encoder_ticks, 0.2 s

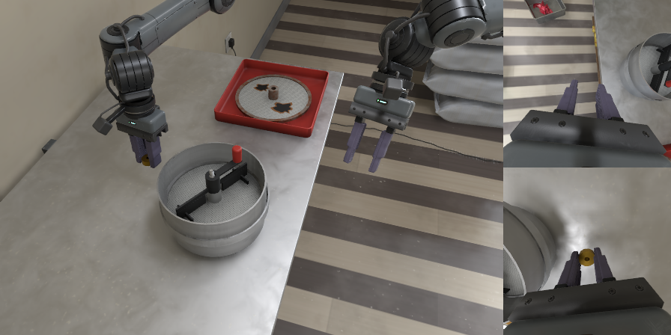R joints 34 14 11 57 -61 -81 -128, 599 -363 933, 12 1 -99, -14 -99 -3, 27. L joints 61 31 -75 97 -59 -49 -59, 579 80 1046, 57 -12 -81, -20 -98 1, 35. Torso joints 577. Base. Camera 1120 70 1575, -64 -24 -73, -32 95 -2
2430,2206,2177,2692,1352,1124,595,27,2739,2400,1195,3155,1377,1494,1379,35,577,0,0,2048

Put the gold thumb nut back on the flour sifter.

2392,2156,2247,2835,1295,1093,622,16,2739,2400,1196,3156,1376,1494,1379,35,577,0,0,2048
